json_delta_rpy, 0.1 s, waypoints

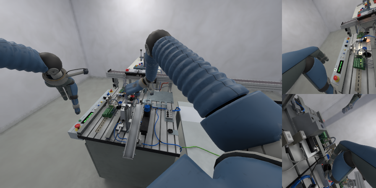R 868 -464 60, 46 -16 -87, 42 91 5, 18, tips 26 44 198, 28 104 200, 11 71 102, -19 69 90. L 772 -16 244, 0 0 -100, -100 0 0, 154, tips 26 17 196, 37 -167 198, 7 -168 200, -22 -169 194. Camera 98 -54 632, 71 -48 -52, -56 -83 0

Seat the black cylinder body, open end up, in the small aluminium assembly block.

{"right": {"position": {"x": 0.1, "y": 0.0, "z": 0.0}, "grip": 0.01, "thumb": {"thumb_x": 0.5, "thumb_y": 12.4, "thumb_z": -2.5}, "index": {"index_x": 2.0, "index_y": -11.1, "index_z": -2.6}, "middle": {"middle_x": 0.0, "middle_y": 0.0, "middle_z": -0.1}, "ring": {"ring_x": 0.0, "ring_y": 0.0, "ring_z": -0.1}}, "left": {"position": {"x": 0.2, "y": 0.4, "z": 0.0}, "rotation": {"roll": 0.0, "pitch": -0.1, "yaw": 0.0}}}
